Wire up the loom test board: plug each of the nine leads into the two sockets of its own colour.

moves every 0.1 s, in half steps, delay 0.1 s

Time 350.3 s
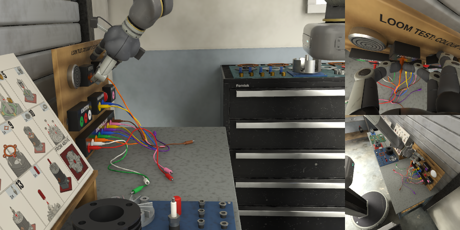C514 R444540529437571531507465593002t500485660i530595676m500510660r470601674e549416485

hold
Rt500520486m500472481r500499500
R494500500t500507496m500489495
R500500500t500499500m500500501r500501500
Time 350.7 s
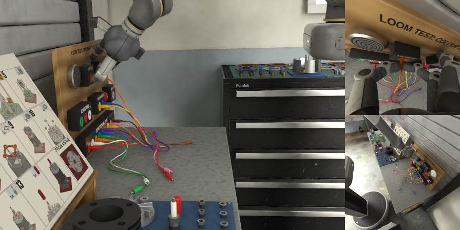C514 R444539529437571531507465593002t500484660i530595676m500510660r470599675e549416485

R502500500t500498500m500502500r500501500
Rt500496500m500504500
Rt500495500m500505500
R502498500t500495499i500514492m500507500r500511493
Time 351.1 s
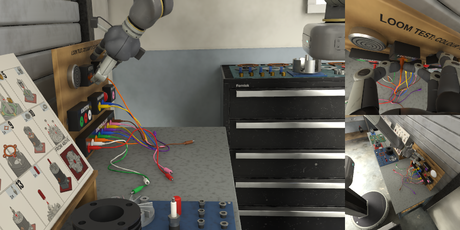C514 R444540529437571531507465593008t500481660i530595676m500513660r470601674e549416485

R506494498t500497499i500517491m500505500r500517488
R512486496t500499499i500520488r500517488
R520476494i500516489r500513490
R528472494t500503499i500514489m500499500r500510492
